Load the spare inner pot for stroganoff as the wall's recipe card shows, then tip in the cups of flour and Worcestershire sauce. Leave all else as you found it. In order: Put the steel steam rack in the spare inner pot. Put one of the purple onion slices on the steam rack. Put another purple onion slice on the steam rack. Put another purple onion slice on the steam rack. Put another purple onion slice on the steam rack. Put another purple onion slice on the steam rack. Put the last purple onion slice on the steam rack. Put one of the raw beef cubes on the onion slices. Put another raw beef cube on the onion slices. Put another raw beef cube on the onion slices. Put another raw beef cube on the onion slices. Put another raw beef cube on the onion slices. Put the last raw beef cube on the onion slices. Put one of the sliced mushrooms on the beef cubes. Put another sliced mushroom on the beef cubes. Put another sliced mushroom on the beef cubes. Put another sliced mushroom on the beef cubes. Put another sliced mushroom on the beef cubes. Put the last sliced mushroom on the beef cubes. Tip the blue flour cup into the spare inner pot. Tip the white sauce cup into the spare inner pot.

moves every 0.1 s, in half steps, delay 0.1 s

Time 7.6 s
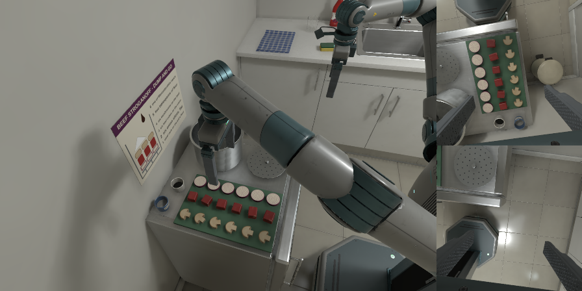C546 R597651463500600500536500593128e680593484 L491640365500600500465500406128e550596308

B520464488
B524455485
B528448483
B530444482
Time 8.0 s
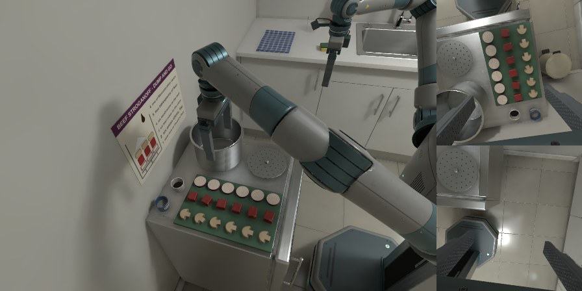C546 R599652484500600500539500592128e682593499 L489641390500600500461500408128e547597328

B531442481
B531442481
B530444482
B527450484
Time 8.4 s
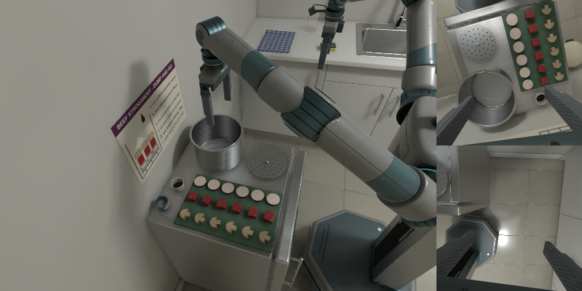C546 R603651511500600500543500590128e687593525 L489641423500600500457500410128e544596361

B523457486
B518467488
B512477492
B506489496
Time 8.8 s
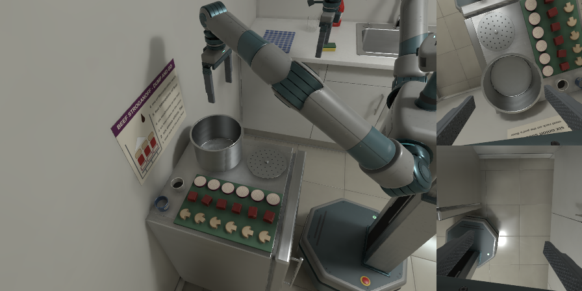C546 R608652536500600499547501588128e693592545 L490641452500600500453500412128e542596387

hold
R501496493
hold
hold
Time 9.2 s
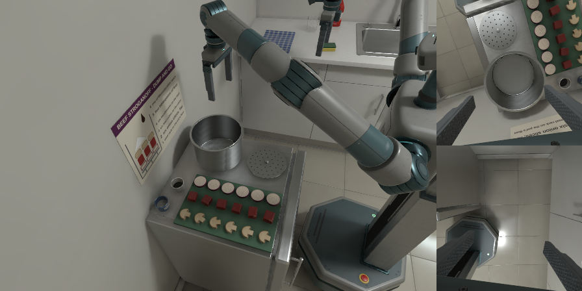C546 R609651538500600500548500588128e694592548 L490640455500600500452500412128e542596391

hold
hold
hold
hold
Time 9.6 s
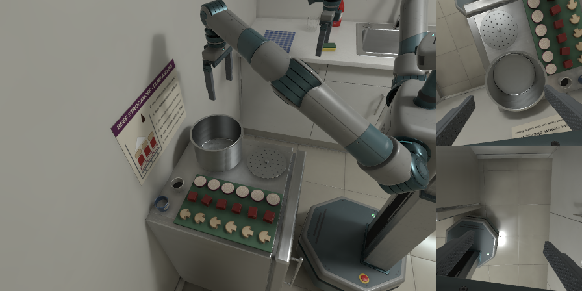C546 R609652539500600500548500588128e694593548 L490641456500600500452500412128e542596392

L512520490500494500460
L527544487500486500460
L545574479500476500460
L557594472500468500460e476500414
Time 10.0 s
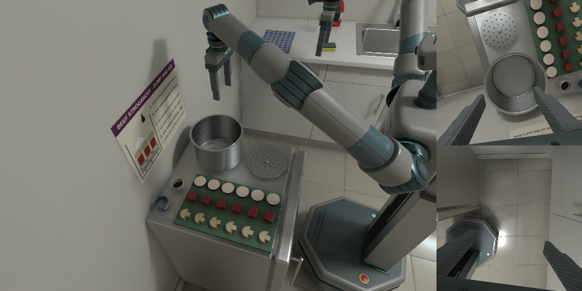C546 R609651538500600500548500588128e694593548 L492643455500600500455500411089e542596389

L567610467501462499460e476506414
L568616466501460499481e477512423
L570618467501460499500e474524431
L570618467501460499500e473526441
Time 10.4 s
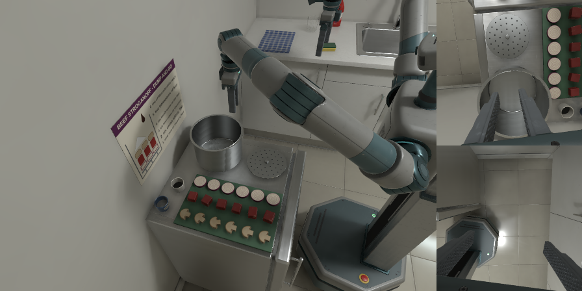C546 R609651538500600500548500588128e694593548 L503663450500600500477499403036e539595374

L570620467501460499500e475528451
L571620465501458499500e471536458
L571620465501458499500e472536468
L570618467501460499500e475536477
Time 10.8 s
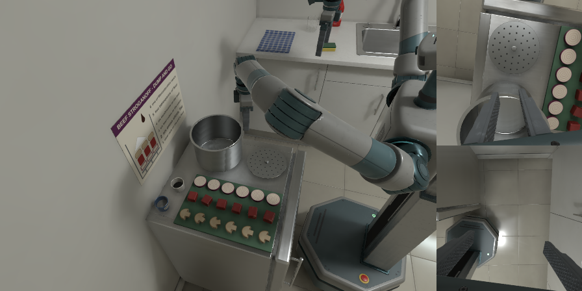C546 R609651538500600500548500588128e694593548 L515684445500600500500500400036e535599365

L570618467501460499500e471544484
L570618467500460500500e469550490
R501498499 L570616467500460500500e462562491
L566610468501462499500e467556499
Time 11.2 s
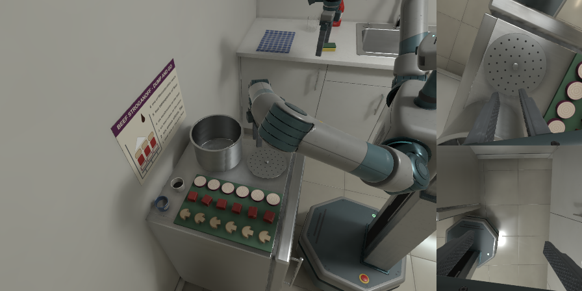C546 R609651538500600500548500588128e694593548 L525701441500600500520500402036e531605361

L556592473501468499500e475546504
L542570479501476499500e480540506
L527540487e484530502
hold
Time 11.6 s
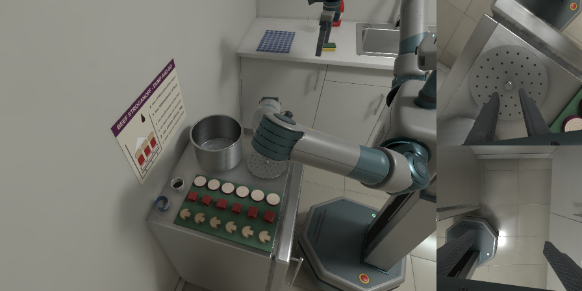C546 R609651539500600500548500588128e694593548 L535719437500600500540500408036e526613361

L506504497500496500500
L503500497500498500500
hold
hold
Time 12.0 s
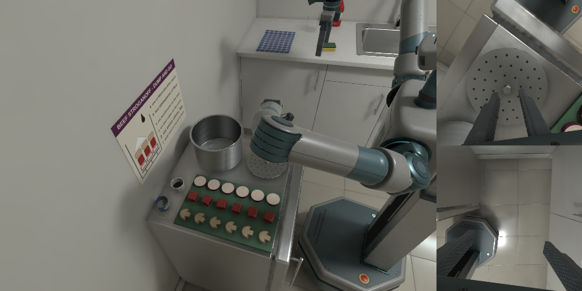C546 R609651539500600500548500588128e694593548 L536720436500600500542500409036e525615361

hold
hold
L500498497
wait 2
L501512499
L500526500
L500542503
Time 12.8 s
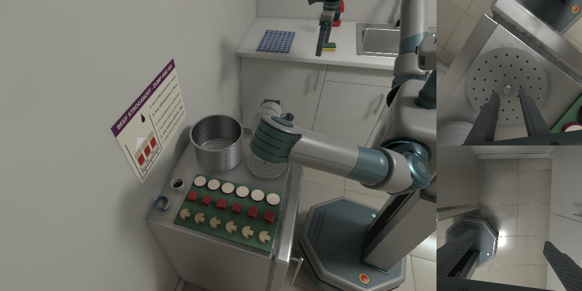C546 R609651539500600500548500588128e694593548 L536721436500600500542500409036e525615361

L499546504
L500542503
L500534503e486534509
L501520501
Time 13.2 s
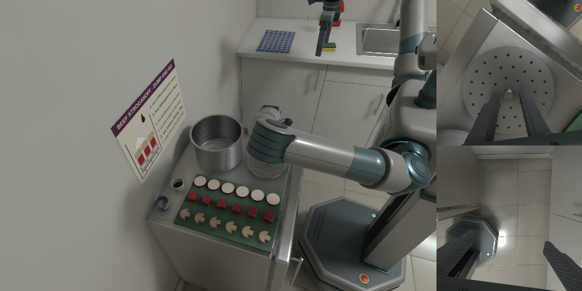C546 R609651539500600500548500588128e694593548 L535729437500600500542500409036e523619363

hold
hold
hold
L501500499500500500464
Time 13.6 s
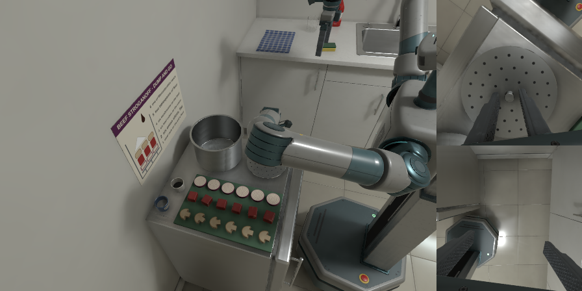C546 R609651539500600500548500588128e694593548 L535731437500600500542500409036e522622364

hold
hold
L500498497
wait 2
L503476497
L501450499
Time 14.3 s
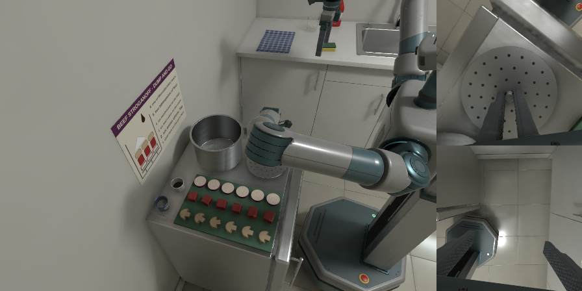C546 R609651539500600500548500588128e694593548 L535731437500600500542500409017e522622364

L501414499500498500500
L500388497500494500500e525448471
L501372499500484500500e532436469
L501364499500474500500e536432474
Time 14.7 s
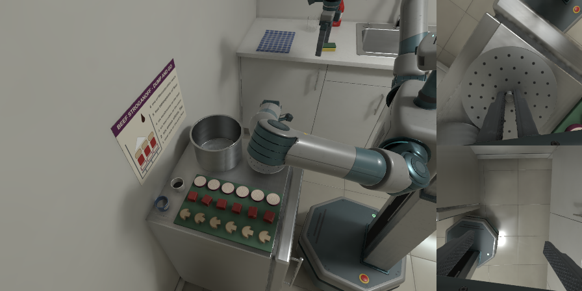C546 R609651539500600500548500588128e694593548 L535720437500600500543500410017e524617360

L501362499500466500500e539432476
L497366500500462500500e539436479
L471386508500460500500e531452493
L440414520500460500500e517472511
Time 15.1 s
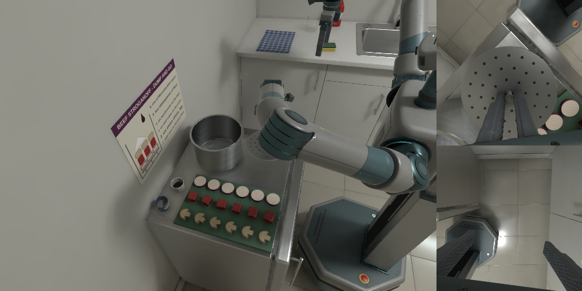C546 R609651539500600500548500588128e694593548 L535697437500600500558500418017e531605356

L407448531500460500500e501496531
L386476539500460500500e490512546
L375492542500460500500e485522557
L372498542501460501500e483528564
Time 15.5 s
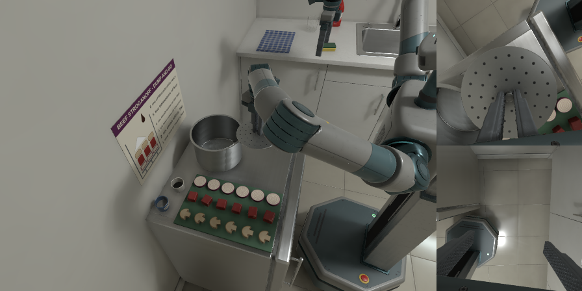C546 R609651539500600500548500588128e694593548 L522686442501600500575499434017e532603359

L372498542500460503500e484532570
L372498542500460503500e485536577
L375498542500460503500e485540585
L382500540500464503500e488544588
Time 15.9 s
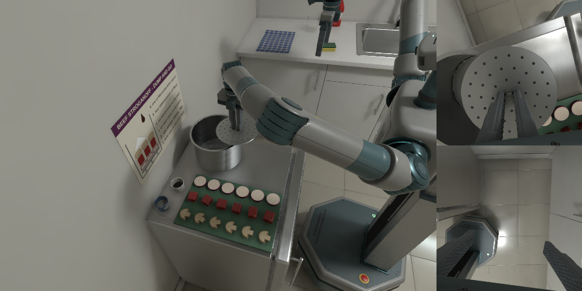C546 R609651539500600500548500588128e694593548 L501686449502600500588498453017e530607370

L403500532500470503500
L426500523502478504500
L455500513502486504500
hold
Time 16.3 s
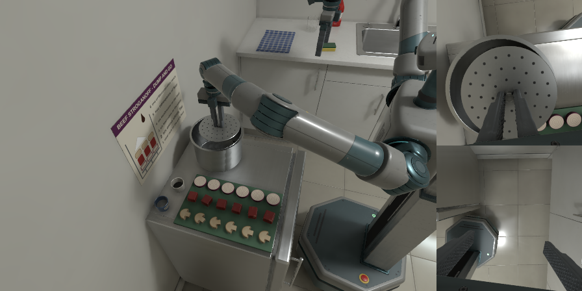C546 R609652539500600500548500588128e694593548 L483686455502600500596498471017e528614382

hold
hold
hold
hold
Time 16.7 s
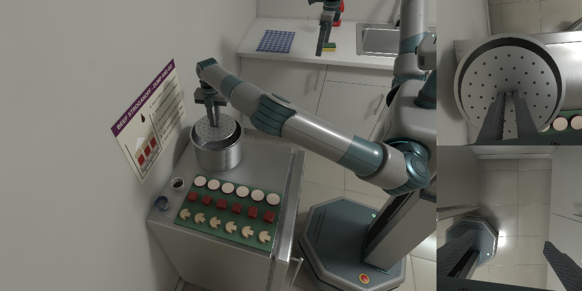C546 R609651539500600500548500588128e694593548 L481686456500600500596500473017e528615384

L500516497
L501540496
L501572496
L501594496
L501610496e472564498
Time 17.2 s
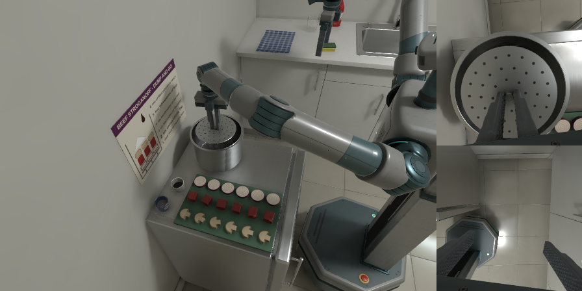C546 R609651539500600500548500588128e694593548 L480692456500600500596500473017e526617383

L501618496e472570498
L501618496e473572499
L503614497e479566505
L504600496e483556509
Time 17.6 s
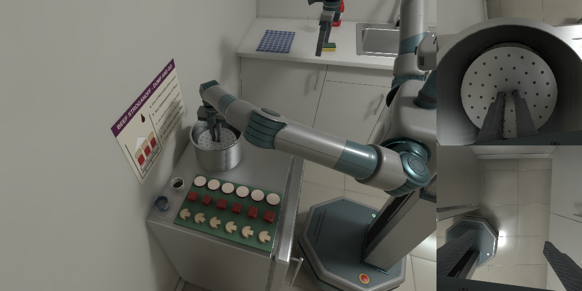C546 R609651539500600500548500588128e694593548 L480711455500600500596500473017e522627382

L504582496
L503558497
L503538497
L501520499
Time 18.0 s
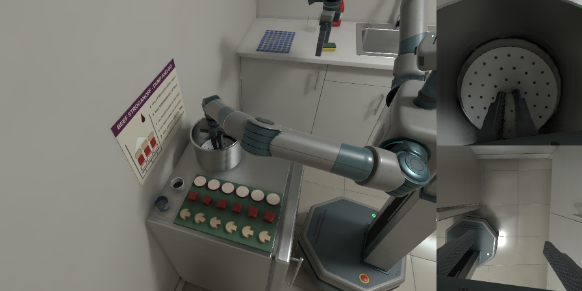C546 R609651539500600500548500588128e694593548 L481727455500600500596500473017e520635383

L501508499500500500513
hold
hold
hold
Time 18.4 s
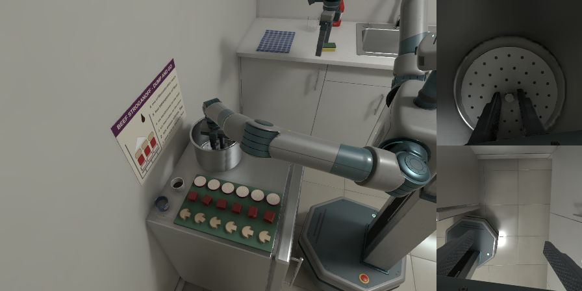C546 R609651539500600500548500588128e694593548 L481730455500600500596500473030e519637383

hold
hold
L500476497
L500450497
L500414497
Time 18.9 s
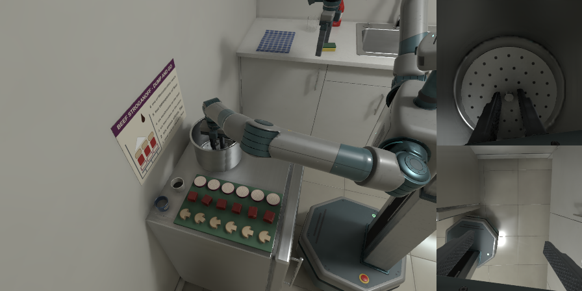C546 R609651539500600500548500588128e694593548 L481728455500600500596500473030e519637383

L501390499
L500372497
L500364497
L501360496500496500500e523440511
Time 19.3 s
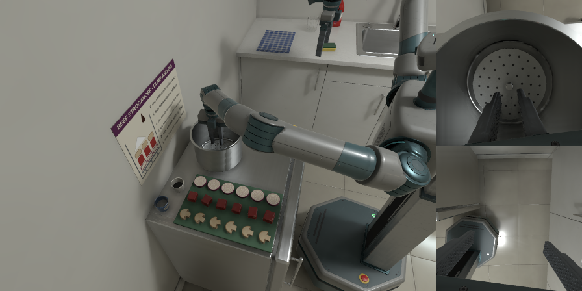C546 R609651539500600500548500588128e694593548 L480713455500600500596500473030e521629382

L503366489499490499500e526442508
L509392459500478500500e519442474
L515426423500466500536e512450432
L521464388500458500500e507458394
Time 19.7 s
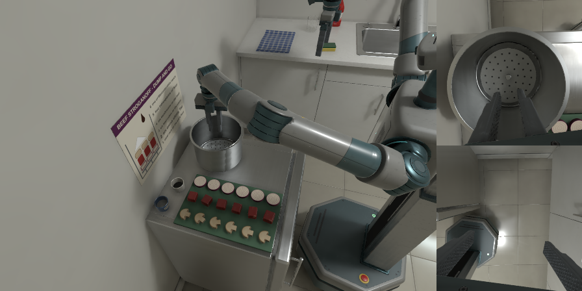C546 R609651539500600500548500588128e694593548 L481691454500600500598500478030e525618381

L522488369500454500500e499480373
L523506362499452499500e496500364
L523518365499452499500
L522542375499452499500e498528377
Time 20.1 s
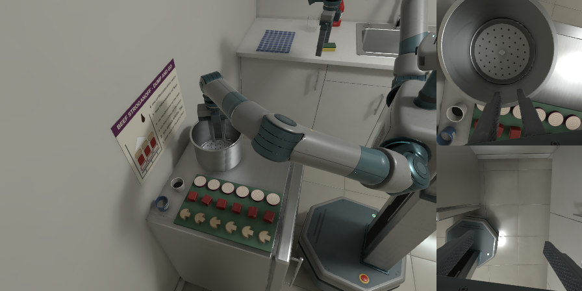C546 R609651538500600500548500588128e694593548 L485688432500600500600500507035e526613360

L522566389499454499500e495546388
L520592406499454499500e492558407
L516606419500454500500e486572421
L514612430500454500500e487572435
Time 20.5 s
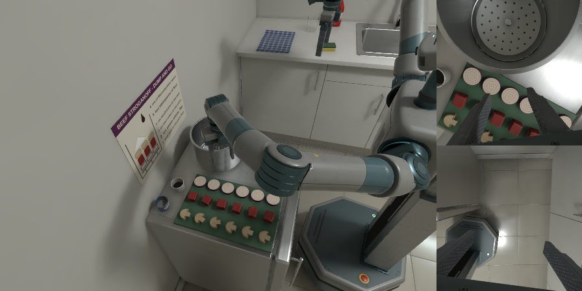C546 R609651538500600500548500588128e694593548 L488699414500600500594500534066e526619340

L512610440500456500500e490566447
L510594457500468500500e492548468
L506574476500480500500
L504544490
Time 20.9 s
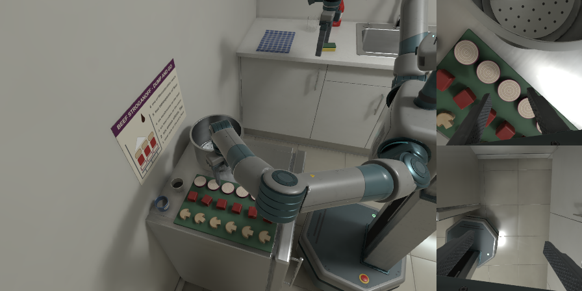C546 R609651538500600500548500588128e694593548 L490717405500600500584500554066e525629330

hold
hold
hold
hold
hold
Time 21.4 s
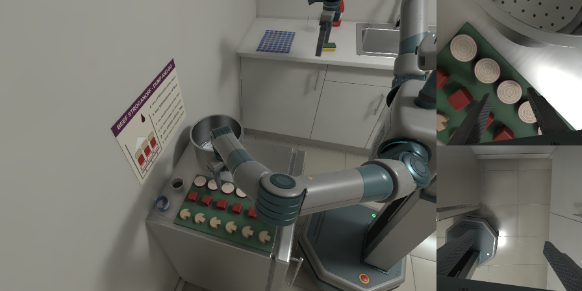C546 R609651538500600500548500588128e694593548 L490721404500600500583500556066e524632329

hold
L503498500
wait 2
L501520499e493522502
L503540497e489544497
L503554494e487548499
L503550494
L503532497
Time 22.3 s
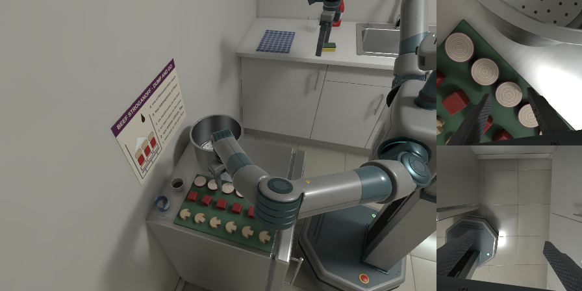C546 R609651538500600500548500588128e694593548 L490726404500600500583500556066e523637328

hold
hold
hold
L501500499500500500497
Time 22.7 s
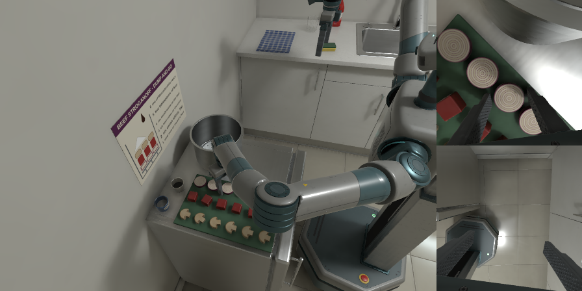C546 R609651538500600500548500588128e694593548 L490730403500600500583500556066e523639328

L501500499500500500496
L501498499500500500497
hold
L501498499500500500497
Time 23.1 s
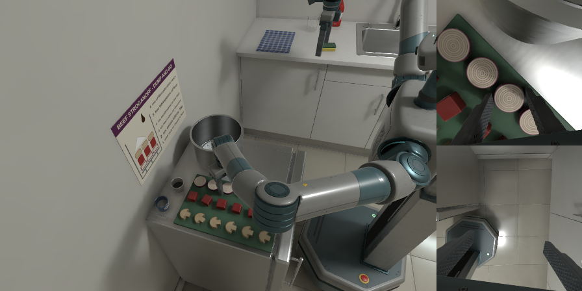C546 R609651538500600500548500588128e694593548 L490731403500600500583500556060e523639328

L501498499
L501498499500500500497
hold
L501498499500500500497
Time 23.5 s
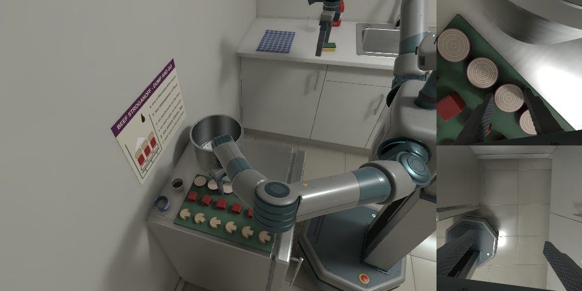C546 R609651538500600500548500588128e694593548 L490731403500600500583500556055e523639328

hold
hold
L503476500
L503452500
L500416500499494501500
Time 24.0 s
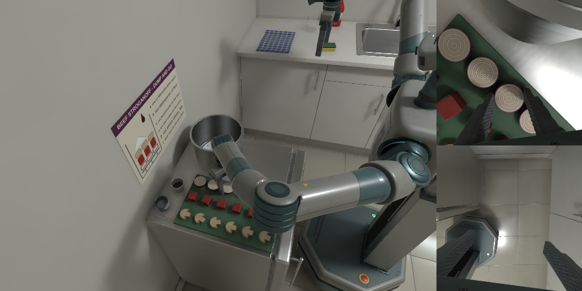C546 R609651538500600500548500588128e694593548 L490729403500600500583500556053e523639328

L501394499497490503500e514448502
L501374499496484504500
L501368499494482503500
L500366500494482503500
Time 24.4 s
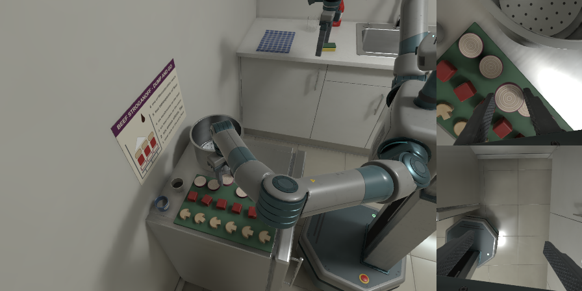C546 R609651538500600500548500588128e694593548 L490712403499600498579502561053e525631327

L497372506494482503500
L488396536493482504500
L479426571495482506500e494452596
L470462604495480506500e485464629
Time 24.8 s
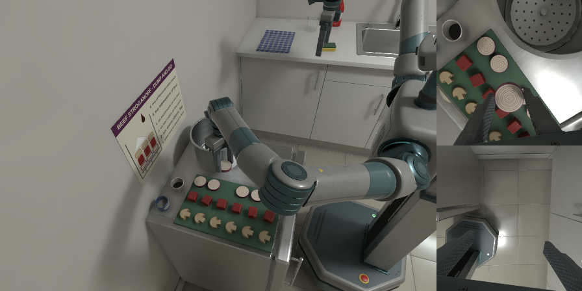C546 R609651538500600500548500588128e694593548 L489692406497600495572505569053e527622330

L465484618495480506500
L464496626495482506500
L464498623496482507500
L464498620496482507500
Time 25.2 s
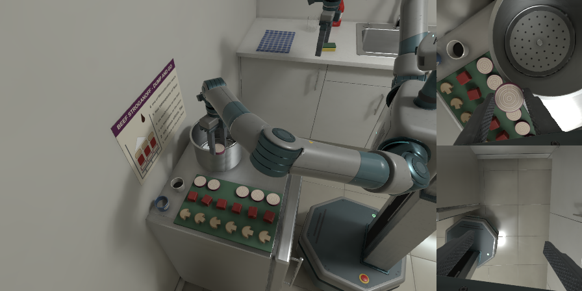C546 R609651539500600500548500588128e694593548 L482689426495600491564510576053e525617352

L468498613496484507500
L473498596496486507500
L479500571497490506500
L488500541
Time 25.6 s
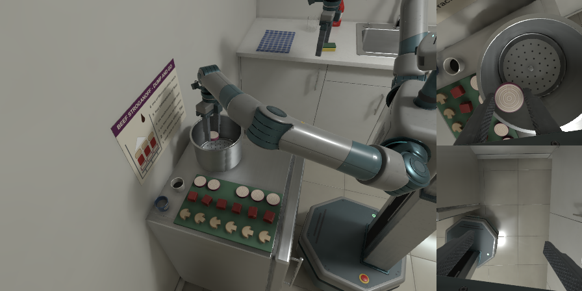C546 R609651539500600500548500588128e694593548 L477689444493599488556514582053e524619376

L495498517
hold
L500498497
L500498497501500501500
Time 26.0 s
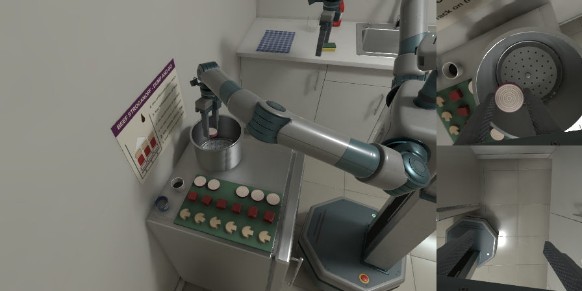C546 R609651539500600500548500588128e694593548 L476689448493599487555515582053e525620383

hold
L498512496
L498532493
L497566489
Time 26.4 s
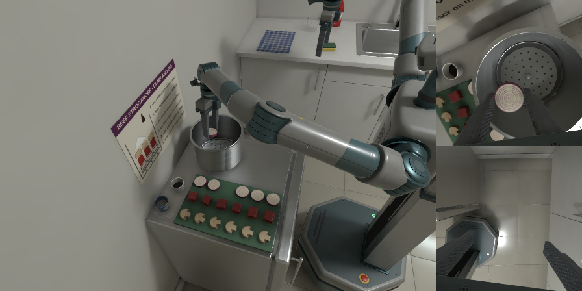C546 R609651539500600500548500588128e694593548 L475690448492599488554515583053e525620383

L492598485
L490622482e477556495
L488632481
L490626482
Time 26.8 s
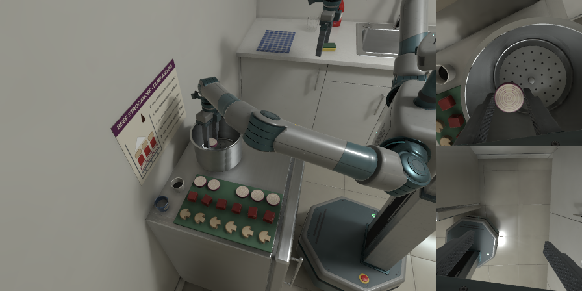C546 R609651539500600500548500588128e694593548 L474703446492599487554515583053e522627381

L491612483
L494588486
L497562489
L498538493
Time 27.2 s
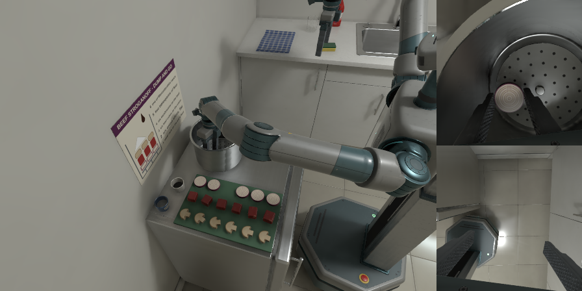C546 R609651539500600500548500588128e694593548 L472725443492599487555515582053e519636380

hold
L500506497501500501509
hold
hold
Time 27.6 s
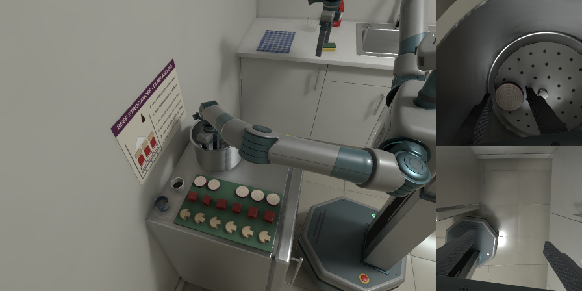C546 R609651539500600500548500588128e694593548 L472728443492599488554515583062e518639379

hold
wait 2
L503476500
L504452504
L507416510
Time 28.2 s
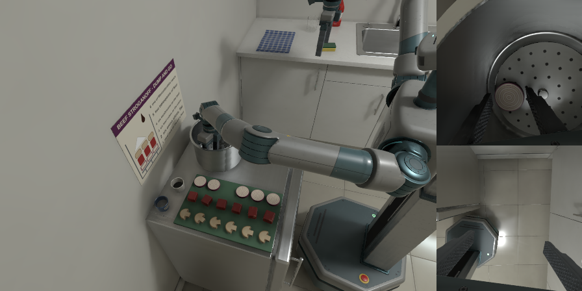C546 R609651539500600500548500588128e694593548 L472728443492599488554515583062e518638379

L510394512
L512374514
L515368514e523438519
L513364512e528436523
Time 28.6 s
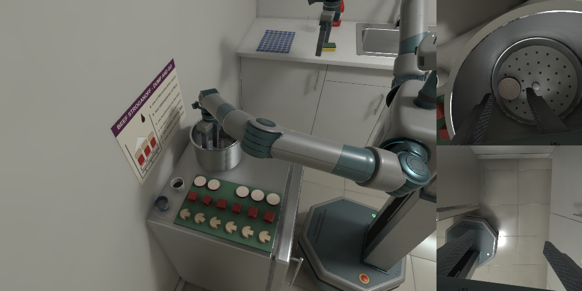C546 R609651539500600500548500588128e694593548 L473715445491599488554515583062e520631379

L514368505
L509396470501506499500
L505430428503514494504
L500466390504520493500
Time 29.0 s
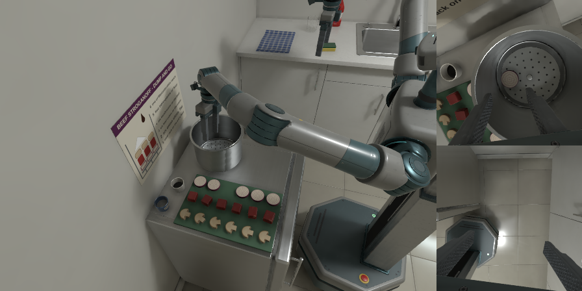C546 R609651539500600500548500588128e694593548 L475691446491599488555514582062e525620380

L499490370505522491500
L498500363507522493500
L499508367507522493500
L500528381505522494500
